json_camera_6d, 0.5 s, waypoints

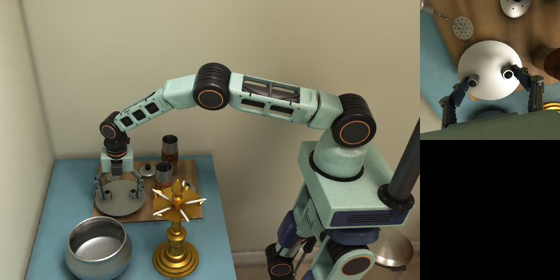R -299 180 1388, -7 79 61, 99 -2 14, 111. Base. Camera 1053, 6 -79 -61
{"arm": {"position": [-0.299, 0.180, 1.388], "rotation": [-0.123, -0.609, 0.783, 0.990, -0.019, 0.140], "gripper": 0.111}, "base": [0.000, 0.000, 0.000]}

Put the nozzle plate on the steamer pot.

{"arm": {"position": [-0.296, 0.134, 1.318], "rotation": [-0.453, -0.572, 0.684, 0.888, -0.226, 0.400], "gripper": 0.098}, "base": [0.000, 0.000, 0.000]}
